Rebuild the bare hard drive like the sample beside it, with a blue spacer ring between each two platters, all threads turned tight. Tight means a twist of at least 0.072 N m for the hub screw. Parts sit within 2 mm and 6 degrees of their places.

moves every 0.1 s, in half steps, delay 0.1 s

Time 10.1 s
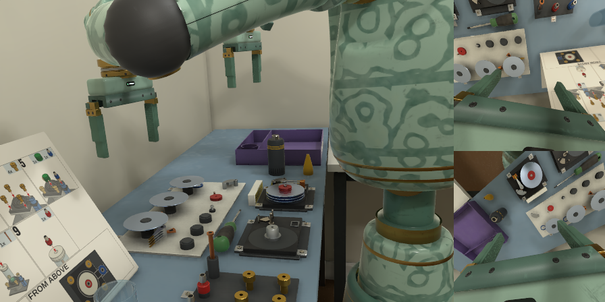C516 R511530506500600499443499418110e564465553 L452547423500600499442500418110e480500357

hold
B500496498
B499485493
L502498502 B498471487
B497461483
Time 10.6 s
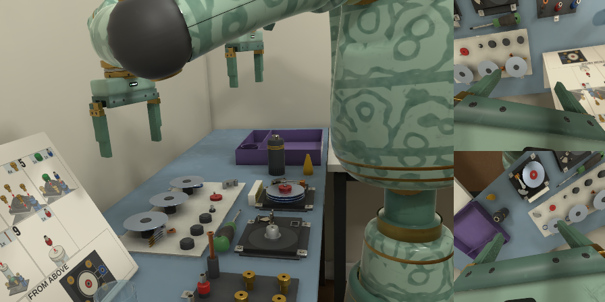C516 R514530509500600500442500419110e567465555 L454548428500600500441500419110e481500360

B496455480
L502498502 B496456480
R501498496 B496462483
B498473488
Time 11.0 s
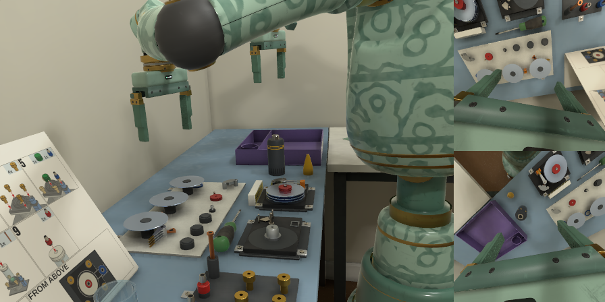C516 R533530531500600499437499423110e589465573 L468547453500600499436499423110e490500384

B499486494
hold
hold
hold
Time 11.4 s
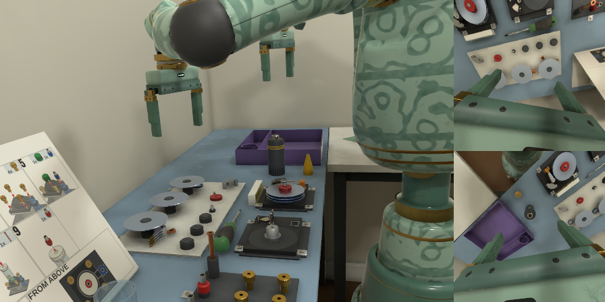C516 R536530534500600499436499423110e593465576 L470547456500600499435499424110e492500388

hold
hold
hold
hold
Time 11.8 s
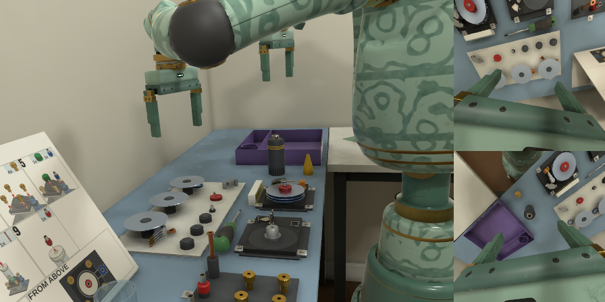C516 R536530534500600499436499423110e593465576 L470547456500600499435499424110e492500388

hold
hold
R506498527498508500500 L494498510500518500493
R512498551498516500500 L488500519500538500500
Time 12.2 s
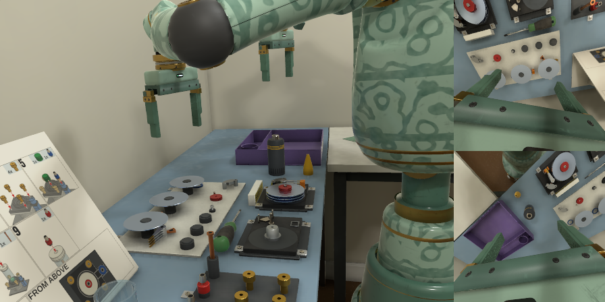C516 R536530534500600499435499424110e593465576 L470547456500600499434500425109e492500388

R516500562496520501500 L482500529500552500500
R516500558496518501500 L479498532500560500500
R510500535498512500500 L477500532500564500500
R505500511 L477504532500566502500
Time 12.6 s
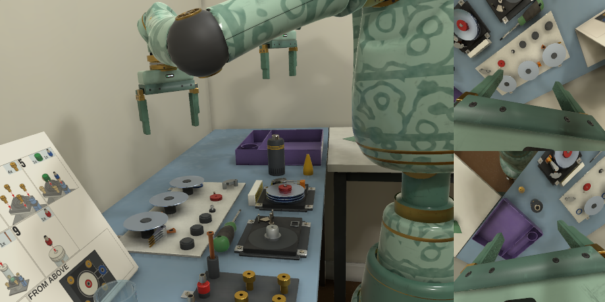C516 R539530547499600496425497434110e602466582 L465548464501600499407500463103e490504397

L477520532500566502500e502536545
L479542532500564502500
L482570529500554500500
L485590522500542500500
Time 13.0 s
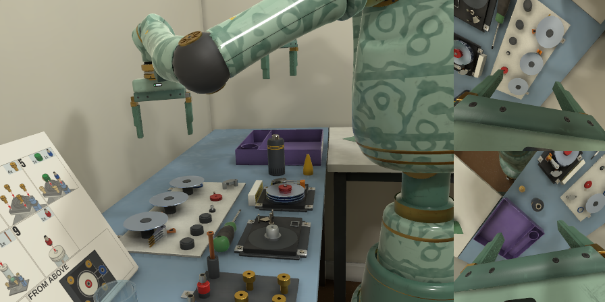C516 R539530547499600497425497434110e602466582 L461554470500600499400500504103e490510404

L489600513500530502500
L494602508500518502500
L499598504500510502500
L500586502500506502500
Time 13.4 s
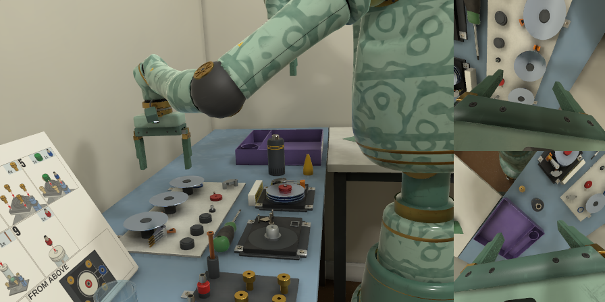C516 R539530547499600497425497434110e602466582 L459575473501600499403501524103e496521411

L500564500
L500540498
L500518498
hold
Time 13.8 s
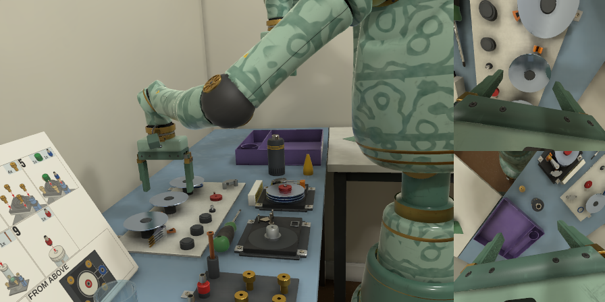C516 R539530547499600497425497434110e602466582 L459588473500600499404501526103e499527414

hold
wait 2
L500504500
L500510500
L502518500
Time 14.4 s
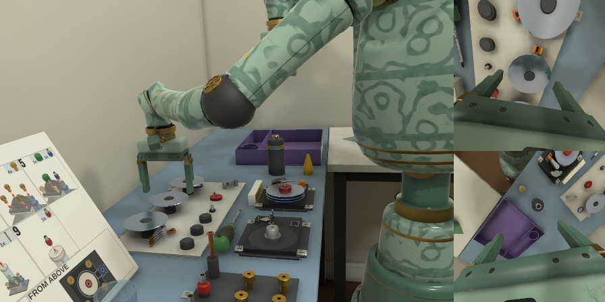C516 R539530547499600497425497434110e602466582 L458588473500600499403500526103e499527414

L502522500
L500520500
L500514500
hold
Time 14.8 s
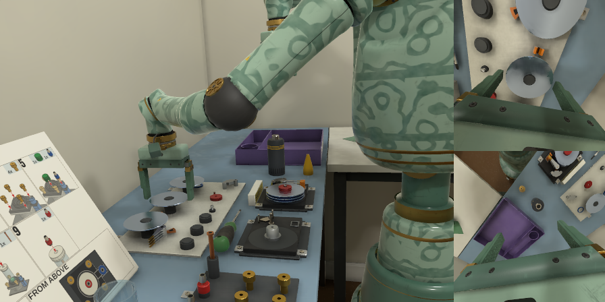C516 R539530547499600497425497434110e602466582 L458593473500600499403501526103e500528415

hold
hold
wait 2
L501498498
hold
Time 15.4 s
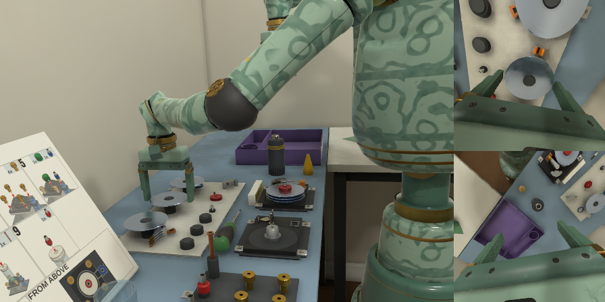C516 R539530547499600497425497434110e602466582 L459593472500600499403500526103e501528415

hold
hold
L500498500500500500482
hold
hold
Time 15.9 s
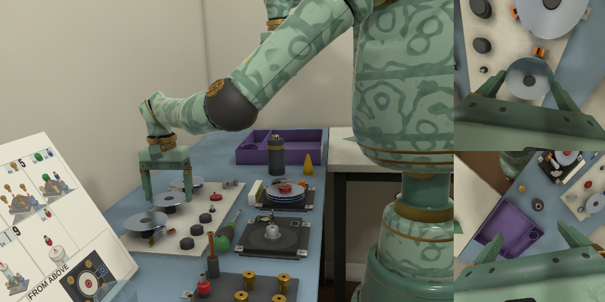C516 R539530547499600497425497434110e602466582 L459593472500600499403500526094e501528415

hold
L502494500
L502484500
L512476491
L531474476
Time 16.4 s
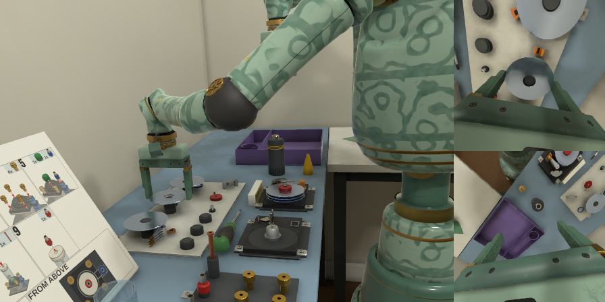C516 R539530547499600497425497434110e602466582 L459591472500600499403500526094e500528415

L552482457e515504433
L571490444
L582496436500500500500
L585500433
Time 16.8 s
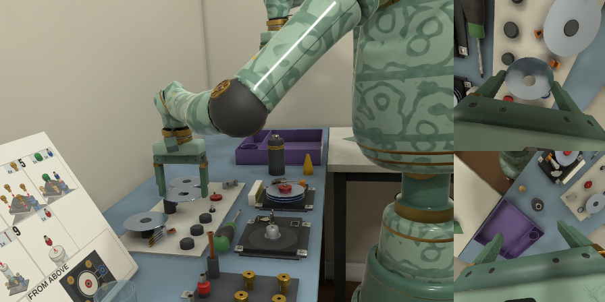C516 R539530547499600497425497434110e602466582 L471588463499600499403499526094e503528401

L587500433
L587500433
L587500433e527462422
L587500433e526456428
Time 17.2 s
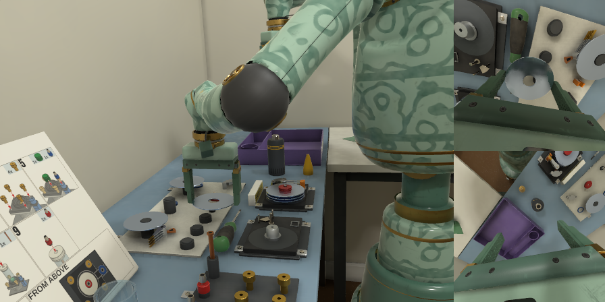C516 R539530547499600497425497434110e602466582 L489588448499600499404499526094e508522382

L587500431
L585502431
L578506439
L568512447
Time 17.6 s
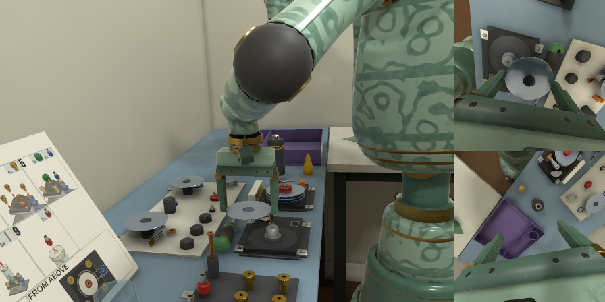C516 R539530547499600497425497434110e602466582 L508588434499600500404499526094e513511367

L549518462
L524522480
L509518494
hold
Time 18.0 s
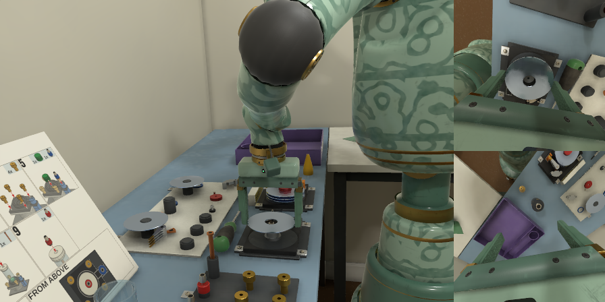C516 R539530547499600497425497434110e602466582 L516592427500600499404500526094e515505363

L500502500
hold
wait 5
L500500500
L500504500
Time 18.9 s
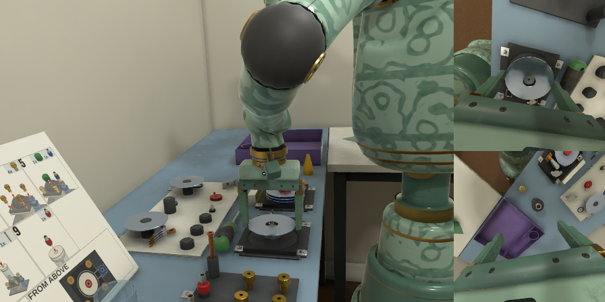C516 R539530547499600497425497434110e602466582 L516593427500600499404500526094e515506363

L502508500500502498500
L502510500
L500510500500500500500
L500510500
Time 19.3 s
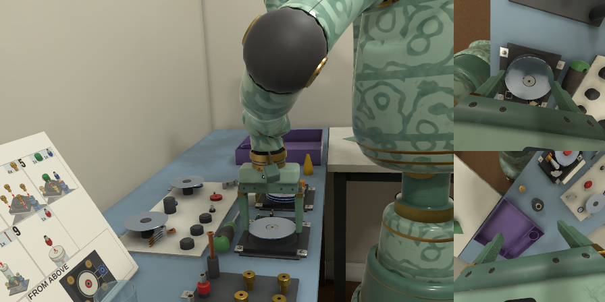C516 R539530547499600497425497434110e602466582 L516595427501600499404501527094e516507363

L500510500
L500510500
L500510500
L500508500
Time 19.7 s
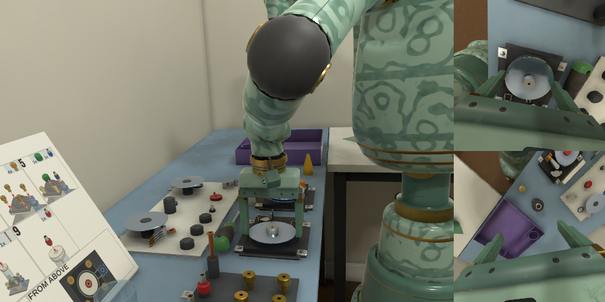C516 R539530547499600497425497434110e602466582 L516597427500600499404501527094e517509363

L500506500
hold
hold
hold
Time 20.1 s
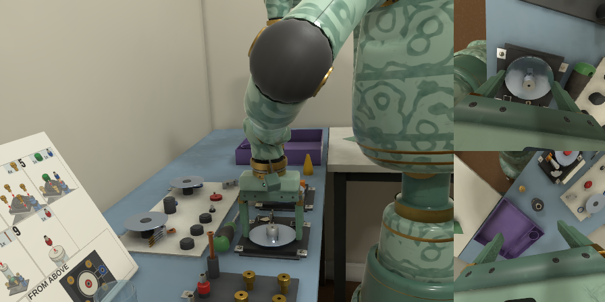C516 R539530547499600497425497434110e602466582 L516598427500600499404501527094e517510363

L500500500500500500510
L500500500500500500509
hold
hold
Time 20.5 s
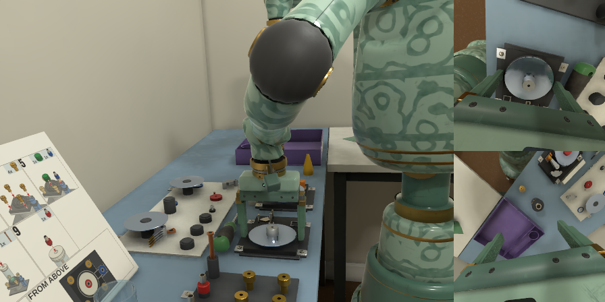C516 R539530547499600497425497434110e602466582 L516598427500600499404501527103e517510363

L500492500
L500482500
L494470508
L480462521
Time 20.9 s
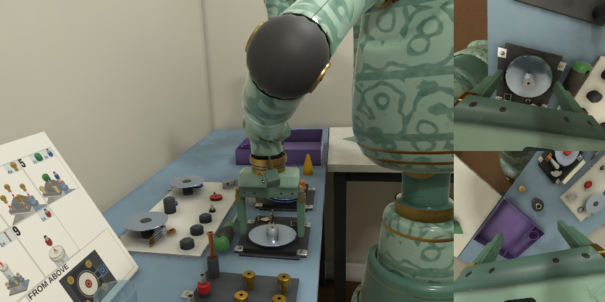C516 R539530547499600497425497434110e602466582 L516596427500600499404501527103e517509363

L462462538
L445472554
L433480565e490556545
L429488568
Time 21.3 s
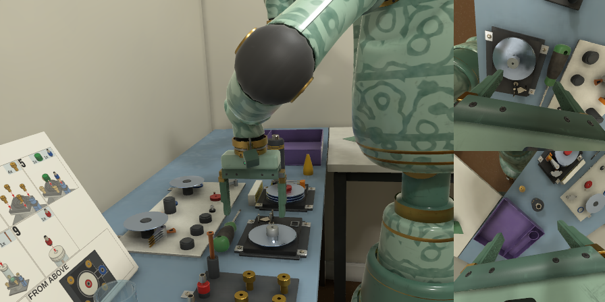C516 R539530547499600497425497434110e602466582 L504588439501600499404501527103e513514370

L430494570
L430498570
L430498570500498502500
L428498570
